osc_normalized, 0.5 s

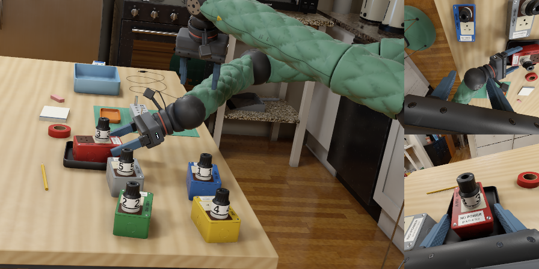R 1042 -143 845, 90 1 -44, 1 -100 0, 88. L 882 -22 1055, -15 -31 -94, 90 -44 0, 62. Camera 1356 1365 1442, -32 -89 -33, -95 29 14

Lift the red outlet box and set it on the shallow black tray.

[-0.350, 0.001, 0.487, 0.000, 0.000, 0.000, -0.60, -0.002, 0.001, 0.002, 0.000, 0.000, 0.000, -0.12]
